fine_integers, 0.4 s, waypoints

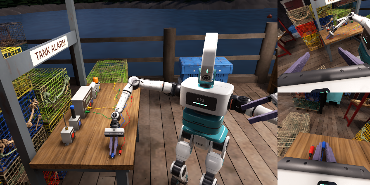R 635 -381 17, 70 43 -57, 52 -85 0, 15. L 409 294 420, 35 -81 -47, -93 -34 -10, 128. Base. Camera 1314 331 912, -73 -52 -43, -57 82 -4
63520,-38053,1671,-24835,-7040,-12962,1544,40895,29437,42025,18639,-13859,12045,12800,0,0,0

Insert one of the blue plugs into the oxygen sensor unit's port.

63223,-38611,3771,-24822,-7089,-12938,23,40900,29465,42036,18641,-13859,12042,12800,-35,3,-4
